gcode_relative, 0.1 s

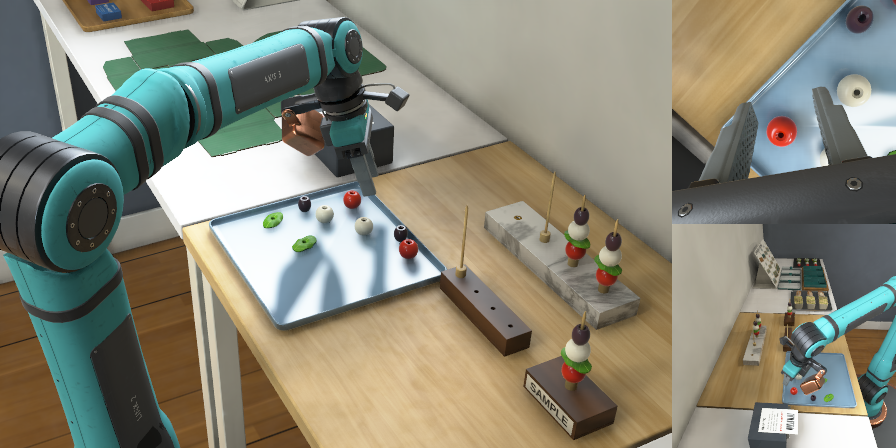R 503 226 65, 24 -16 -96, -53 -85 0, 43. Camera -93 -864 834, 37 74 -57, 90 -44 0

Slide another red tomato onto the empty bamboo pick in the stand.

G91 G1 X-3.0 Y4.6 Z-0.8 A0.0 B0.1 C0.3 S43.1
